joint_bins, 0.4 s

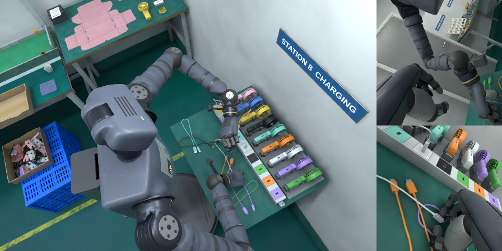R joints 44 26 -105 107 -1 -74 99, 370 -23 0, 0 5 -100, 99 13 0, 8, tips 18 30 107, 18 64 108, 7 43 74, -10 40 66, -22 39 59. L joints 58 54 -83 108 143 -49 -120, 383 51 230, 11 -66 -74, 59 65 -49, 8, tips 15 -31 124, 15 -63 126, 7 -44 74, -10 -41 66, -22 -39 59. Torso joints 814. Base. Camera 234 -307 1224, -1 47 -88, 96 -25 -14

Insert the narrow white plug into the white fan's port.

129 128 129 128 129 128 127 23 128 128 128 128 128 128 128 128 128 128 128 128 128 128 128 128 128 128 128 128 128 128 22 128 128 128 128 128 128 128 128 128 128 128 128 128 128 128 128 128 128 128
